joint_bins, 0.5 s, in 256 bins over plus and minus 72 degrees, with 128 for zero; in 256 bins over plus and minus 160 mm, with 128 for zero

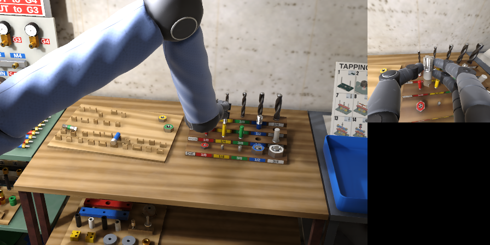R joints 37 134 -109 109 34 -25 -149, 143 -1111 175, 50 -78 -37, -84 -54 -1, 19, tips 0 -23 176, 15 20 178, -15 19 177. Torso joints 663. Base. Camera -827 -118 967, 64 -56 -53, -66 -76 1

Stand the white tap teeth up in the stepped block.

145 121 106 100 150 138 126 8 128 128 128 128 128 128 128 128 128 129 128 128 128
